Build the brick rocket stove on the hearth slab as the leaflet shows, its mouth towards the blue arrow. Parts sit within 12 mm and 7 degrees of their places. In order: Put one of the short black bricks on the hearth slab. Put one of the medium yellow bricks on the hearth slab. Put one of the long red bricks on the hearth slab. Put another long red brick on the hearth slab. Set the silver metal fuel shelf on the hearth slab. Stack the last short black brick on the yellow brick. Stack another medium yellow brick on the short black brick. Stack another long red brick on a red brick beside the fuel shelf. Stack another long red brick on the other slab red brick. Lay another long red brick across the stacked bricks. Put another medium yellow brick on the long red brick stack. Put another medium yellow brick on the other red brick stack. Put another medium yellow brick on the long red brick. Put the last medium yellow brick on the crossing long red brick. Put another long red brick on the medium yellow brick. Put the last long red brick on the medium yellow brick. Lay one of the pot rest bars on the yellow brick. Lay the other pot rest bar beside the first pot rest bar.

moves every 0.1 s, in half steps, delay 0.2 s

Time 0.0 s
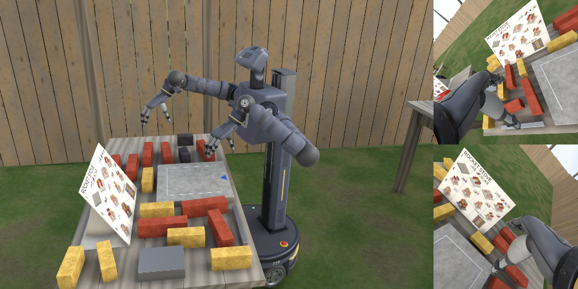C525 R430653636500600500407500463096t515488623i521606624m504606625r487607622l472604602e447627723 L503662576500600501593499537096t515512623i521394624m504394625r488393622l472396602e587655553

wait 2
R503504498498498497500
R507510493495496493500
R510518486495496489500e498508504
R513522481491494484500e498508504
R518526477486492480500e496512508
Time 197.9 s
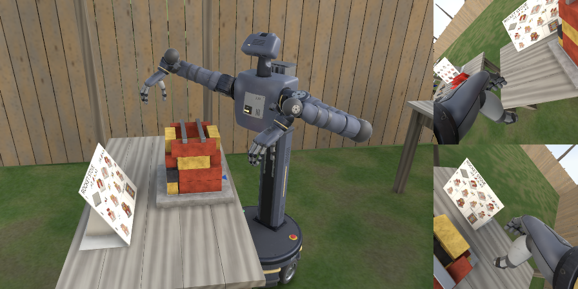C525 R426633655500600500413500451075t515502624i521592626m504592626r487592622l473590609e440611744 L543655545500600500591500540075t515498625i521408625m504408625r487408622l473407608e639635566

hold
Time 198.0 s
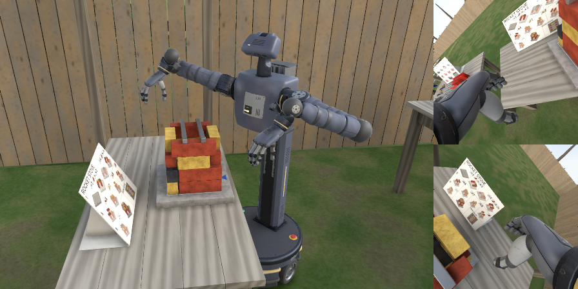C525 R426633655500600500413500451075t515502624i521592626m504592626r487592622l473590609e440611744 L543655545500600500591500540075t515498625i521408625m504408625r487408622l473407608e639635566

done
